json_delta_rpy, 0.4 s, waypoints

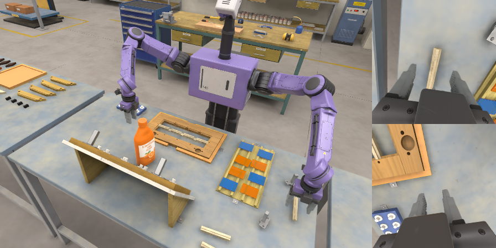R 438 -348 108, 0 0 -100, 100 -1 0, 35. L 516 530 48, 0 0 -100, 6 -100 0, 70. Base. Camera 1219 345 865, -72 -34 -61, -45 89 4

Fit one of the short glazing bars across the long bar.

{"right": {"position": {"x": 0.3, "y": -0.2, "z": -0.2}, "rotation": {"roll": 0.0, "pitch": 0.1, "yaw": 0.0}}, "left": {"position": {"x": 14.5, "y": 1.0, "z": -30.0}, "rotation": {"roll": 0.0, "pitch": 0.0, "yaw": 0.2}, "grip": 0.37}}
